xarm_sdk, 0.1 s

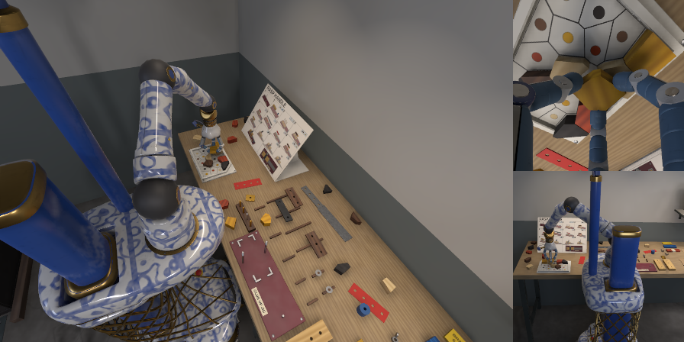R 327 446 59, 0 0 -100, 99 13 0, 35, tips 0 -26 145, 22 12 146, -23 13 146. Base. Camera 119 -416 842, 32 60 -74, 90 -43 4
arm.set_servo_cartesian([326.6, 445.8, 58.8, 179.8, 0.0, 97.5])
arm.set_gripper_position(209)
arm.move_thumb(0.0, -25.6, 145.4)
arm.move_index(21.7, 12.1, 145.9)
arm.move_middle(-22.7, 12.9, 145.9)
base.move(0.0, 0.0, 0.0)

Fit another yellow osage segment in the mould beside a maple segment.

arm.set_servo_cartesian([306.8, 450.9, 58.5, 179.8, 0.1, 77.0])
arm.set_gripper_position(121)
arm.move_thumb(0.0, -14.1, 140.5)
arm.move_index(4.8, 4.7, 138.9)
arm.move_middle(-5.3, 3.4, 137.5)
base.move(0.1, 0.1, 0.0)
